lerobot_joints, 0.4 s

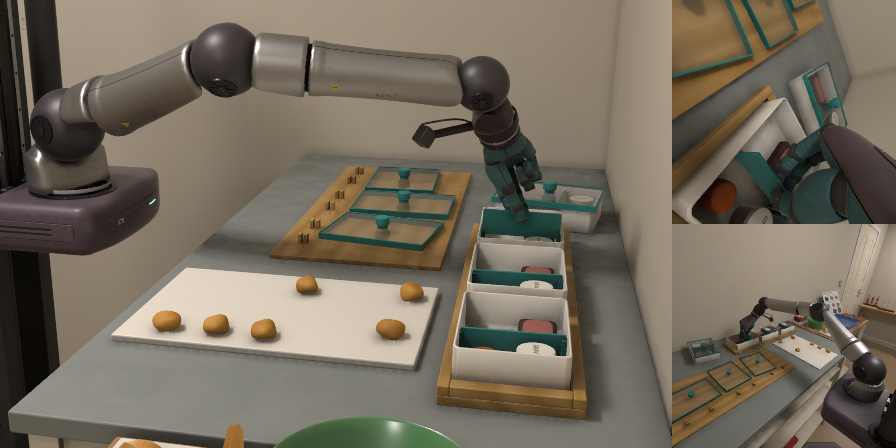R joints 20 69 52 39 -17 64 -103, 775 48 930, 41 -8 -91, -9 99 -13, 0, tips 14 40 124, 23 55 125, 6 52 125, -10 43 56, -22 42 51. Torso joints 631. Base. Camera 790 -1297 1322, -21 93 -30, 98 22 0
{"j1.pos": 19.5, "j2.pos": 69.1, "j3.pos": 52.2, "j4.pos": 39.3, "j5.pos": -16.6, "j6.pos": 64.2, "j7.pos": -102.9, "grip.pos": 0, "thumb_x.pos": 14.4, "thumb_y.pos": 39.6, "thumb_z.pos": 124.4, "index_x.pos": 23.1, "index_y.pos": 54.8, "index_z.pos": 124.9, "middle_x.pos": 6.2, "middle_y.pos": 52.4, "middle_z.pos": 124.7, "ring_x.pos": -9.9, "ring_y.pos": 43.1, "ring_z.pos": 55.6, "little_x.pos": -21.9, "little_y.pos": 42.1, "little_z.pos": 50.6, "t1.pos": 631.0, "forward.pos": 0.0, "left.pos": 0.0, "turn_left.pos": 0.0}

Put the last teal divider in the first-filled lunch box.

{"j1.pos": 19.2, "j2.pos": 69.2, "j3.pos": 51.5, "j4.pos": 40.2, "j5.pos": -17.3, "j6.pos": 63.0, "j7.pos": -102.8, "grip.pos": 0, "thumb_x.pos": 13.9, "thumb_y.pos": 52.0, "thumb_z.pos": 120.1, "index_x.pos": 22.7, "index_y.pos": 48.5, "index_z.pos": 122.6, "middle_x.pos": 5.7, "middle_y.pos": 45.9, "middle_z.pos": 121.7, "ring_x.pos": -10.1, "ring_y.pos": 43.4, "ring_z.pos": 55.5, "little_x.pos": -21.2, "little_y.pos": 41.3, "little_z.pos": 51.1, "t1.pos": 630.9, "forward.pos": 0.0, "left.pos": -0.2, "turn_left.pos": 0.0}
